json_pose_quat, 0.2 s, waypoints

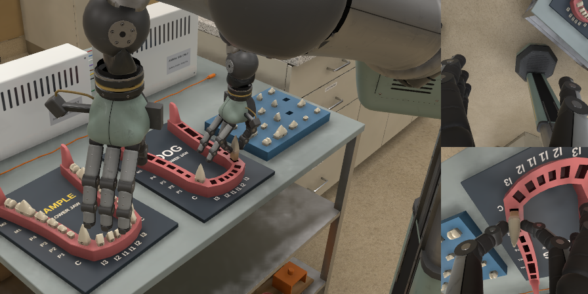R 353 -316 88, 1 -3 -100, 75 67 -1, 14, tips 0 -17 145, 23 90 138, 0 15 146, -23 89 139. L 425 317 403, 0 0 -100, 0 -100 0, 126, tips 0 76 145, 23 -74 147, 0 -74 147, -23 -74 147. Base. Camera 203 929 882, 13 -83 -54, -98 -18 5
{"right": {"position": [0.353, -0.316, 0.088], "rotation": [0.010, 0.409, 0.913, -0.011], "gripper": 0.014, "thumb": [0.000, -0.017, 0.145], "index": [0.023, 0.090, 0.138], "middle": [0.000, 0.015, 0.146], "ring": [-0.023, 0.089, 0.139]}, "left": {"position": [0.425, 0.317, 0.403], "rotation": [0.000, 1.000, 0.000, -0.001], "gripper": 0.126, "thumb": [0.000, 0.076, 0.145], "index": [0.023, -0.074, 0.147], "middle": [0.000, -0.074, 0.147], "ring": [-0.023, -0.074, 0.147]}, "base": [0.000, 0.000, 0.000]}

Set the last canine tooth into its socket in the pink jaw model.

{"right": {"position": [0.353, -0.316, 0.083], "rotation": [0.010, 0.410, 0.912, -0.012], "gripper": 0.001, "thumb": [0.000, -0.014, 0.144], "index": [0.023, 0.090, 0.139], "middle": [0.000, 0.011, 0.145], "ring": [-0.023, 0.088, 0.139]}}
